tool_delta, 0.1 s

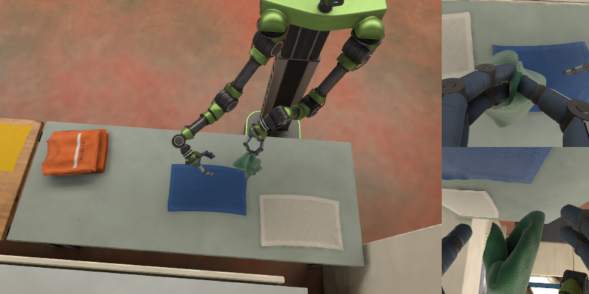R -27 1627 609, 79 61 -7, -2 14 99, 89, tips 0 -54 145, 12 52 147, -12 52 146. L 175 1411 594, -23 74 -63, -97 -9 24, 0, tips 0 7 142, 12 -7 144, -12 -10 145. Base. Camera 2599, 1 91 40, 100 -2 0

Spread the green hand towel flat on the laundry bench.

R500500500500500500501t500500500i500500500m500500500 L500500500t500483491i500512494m500516493 B500500500
